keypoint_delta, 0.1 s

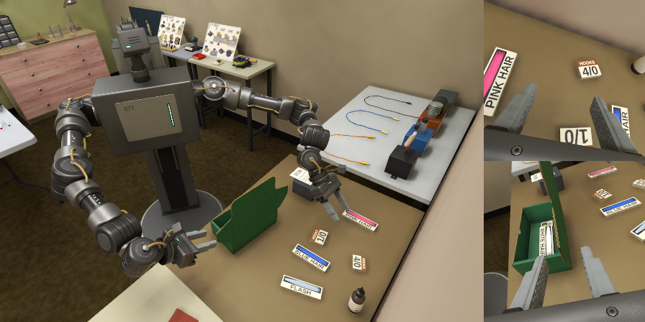R -139 692 509, 68 47 57, 64 0 -77, 40. L 295 756 648, 48 68 -55, -66 -13 -73, 64. Base. Camera 867, -3 62 78, 100 5 0

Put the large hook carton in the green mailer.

R500500500500500500500500500 L492506445539501515518493533 B500500500
